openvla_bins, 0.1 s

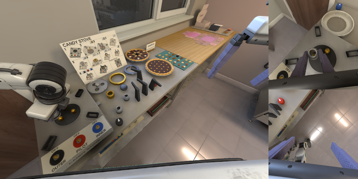R 349 -41 316, 0 65 76, 96 21 -18, 128. L -349 105 388, -55 52 65, 6 -76 65, 37. Base. Camera 494, 0 -65 -76

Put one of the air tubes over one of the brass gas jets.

128 128 128 128 128 128 255 128 131 132 128 128 128 53 128 128 128
